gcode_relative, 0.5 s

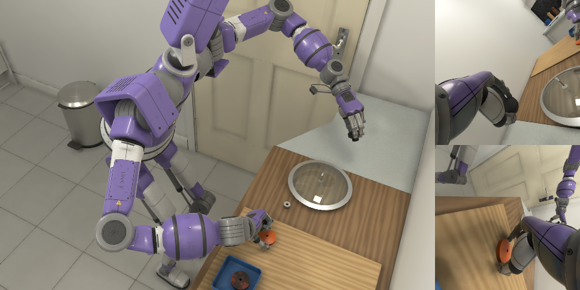R 457 -162 22, 54 19 -82, -33 94 0, 35, tips 13 13 124, 14 82 125, 6 44 74, -10 40 66. L 580 262 149, 49 -23 -84, -51 70 -49, 34, tips 15 -22 124, 24 -71 125, 7 -70 126, -10 -43 55. Base. Camera 637 -804 1098, -33 61 -72, 88 47 0

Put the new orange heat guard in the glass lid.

T1 G91 G1 X0.0 Y0.0 Z0.0 A0.0 B0.0 C0.0 S17.2
T1 M100 (thumb) 0.4 3.7 -0.5
T1 M100 (index) 0.7 -4.6 -0.5
T1 M100 (middle) 0.0 0.0 -1.1
T1 M100 (ring) 0.0 -0.2 -0.9
T2 G91 G1 X0.0 Y0.0 Z0.0 A0.0 B0.0 C0.0 S18.7
T2 M100 (middle) -1.0 0.0 -0.7
